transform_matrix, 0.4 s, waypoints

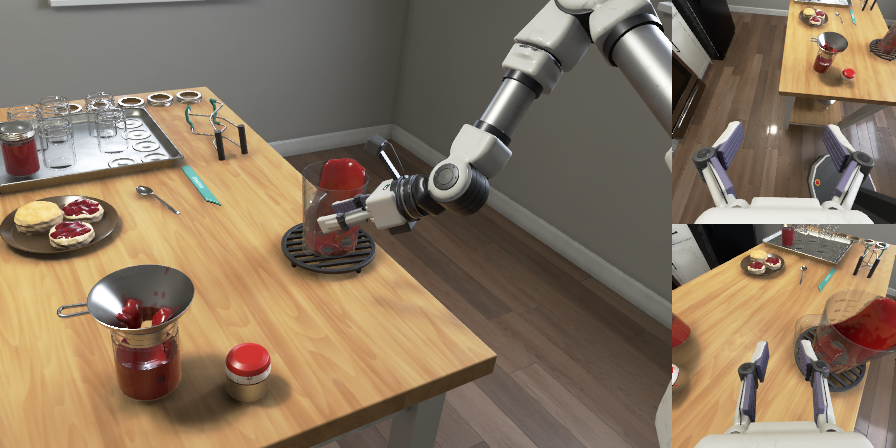R 558 -459 1078, 84 -19 -52, -19 -98 5, 40. L 544 267 1256, 58 -51 -64, -66 -75 0, 96. Camera 365 409 1596, 18 -84 -51, -96 -26 8
right matrix: 0.515 -0.191 0.836 0.558 -0.055 -0.980 -0.190 -0.459 0.856 0.052 -0.515 1.078; gripper: 0.040
left matrix: 0.479 -0.662 0.577 0.544 -0.421 -0.750 -0.511 0.267 0.770 0.002 -0.638 1.256; gripper: 0.096

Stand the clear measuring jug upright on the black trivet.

right matrix: 0.513 -0.189 0.837 0.555 -0.054 -0.981 -0.189 -0.445 0.857 0.052 -0.513 1.096
left matrix: 0.479 -0.661 0.578 0.544 -0.420 -0.750 -0.511 0.268 0.771 0.002 -0.637 1.256
